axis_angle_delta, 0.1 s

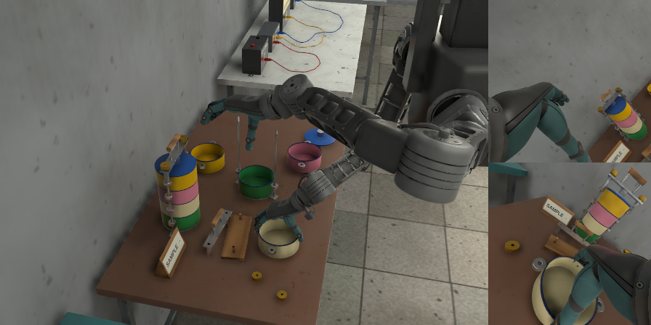R 426 49 47, 0 0 -100, 97 -24 0, 96, tips 17 -23 118, 21 111 120, 4 110 123, -13 108 121. L 550 158 475, 41 -8 -91, -82 40 -41, 96, tips 15 12 123, 21 -106 124, 4 -106 125, -13 -107 122. Base. Camera 430 1193 1125, 7 -81 -58, -100 -8 -1

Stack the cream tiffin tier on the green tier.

right position: -0.1 0.0 -0.1; rotation: -0.67 0.49 -0.55 0.1; thumb: -0.1 3.3 0.8; index: -0.1 -2.2 0.5; middle: 0.0 -1.8 0.2; ring: 0.0 -0.7 0.2
left position: 0.0 0.0 0.0; thumb: 0.0 0.0 0.0
base: 0.0 0.0 0.0
